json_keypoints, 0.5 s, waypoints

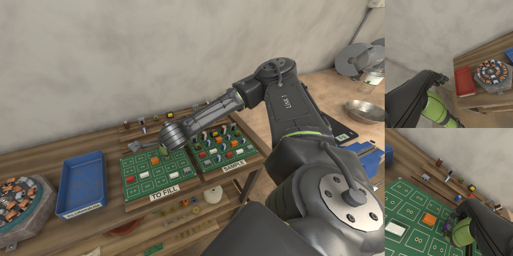R 448 -244 30, 0 3 -100, 92 -39 -1, 2, tips 15 34 123, 16 57 125, 7 45 63, -10 42 56, -22 42 51. L 461 372 329, 0 0 -100, -100 0 0, 96, tips 15 12 123, 21 -106 124, 4 -106 125, -13 -107 122, -28 -104 102. Base. Head -42 43. Camera 83 -54 549, 54 -48 -69, -66 -75 0
{"right": {"points": [448.3, -247.7, 150.2, 437.9, -240.0, 30.4, 458.3, -248.5, 30.1], "thumb": [15.3, 34.1, 123.4], "index": [16.0, 57.5, 124.9], "middle": [6.9, 45.0, 63.4], "ring": [-10.0, 42.3, 56.2], "little": [-21.6, 41.5, 51.2]}, "left": {"points": [461.6, 372.1, 449.2, 403.4, 371.9, 329.3, 519.4, 371.9, 329.1], "thumb": [15.0, 12.0, 123.1], "index": [21.1, -105.7, 124.2], "middle": [4.0, -106.2, 125.3], "ring": [-12.6, -106.9, 121.5], "little": [-28.1, -104.4, 102.2]}, "base": [0.0, 0.0, 0.000], "head": [-0.725, 0.756]}

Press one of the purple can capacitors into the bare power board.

{"right": {"points": [446.9, -248.6, 135.0, 437.0, -241.3, 15.2, 455.4, -249.1, 14.9], "thumb": [20.6, 66.2, 107.7], "index": [22.5, 24.5, 107.1], "middle": [6.9, 45.0, 62.4], "ring": [-10.0, 42.9, 56.0], "little": [-21.0, 40.7, 51.8]}, "left": {"points": [460.8, 372.4, 449.4, 402.7, 372.2, 329.5, 518.7, 372.2, 329.4]}, "base": [0.1, 0.0, 0.000]}
